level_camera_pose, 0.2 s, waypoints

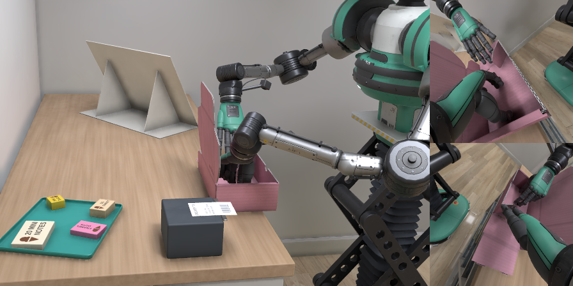R 80 496 1429, -1 98 18, 10 19 -98, 29, tips 56 104 74, 26 142 98, 4 154 102, -18 145 97, -40 123 85. L 87 526 1205, 0 100 0, 18 0 -98, 65, tips 15 -7 124, 23 -87 125, 6 -87 125, -10 -40 66, -21 -39 60. Base. Camera 1403, 1 31 95, 100 -5 0
R520624607499598518510519402029t500500500i500500500m500500500r500500500l500500500 L522631551500600500518500402065t500500500i500500500m500500500r500500500l500500500 B500500500

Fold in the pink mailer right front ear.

R522622602496597525517526405029i501501499r500499501 L522635551501600500518500402071t506500500m500488501l501501499
